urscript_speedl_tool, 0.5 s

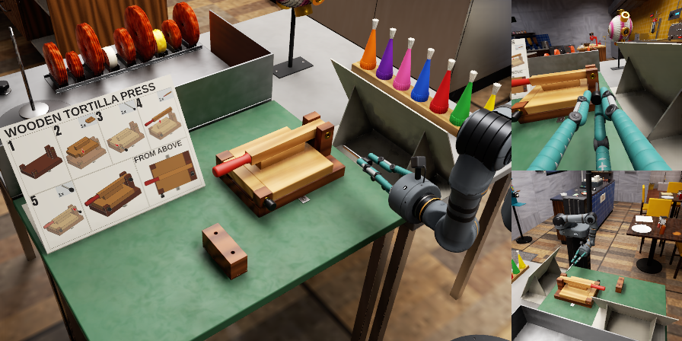R 290 869 1041, -46 15 88, 66 -60 45, 23. Base. Camera 993, 1 65 76, 100 -2 0

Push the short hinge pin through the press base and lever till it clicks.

speedl(in_tool([-0.020, -0.002, 0.046, -0.01, 0.36, -0.27]), a=5)
rq_move(255)
set_base([0.000, 0.000, 0.000])
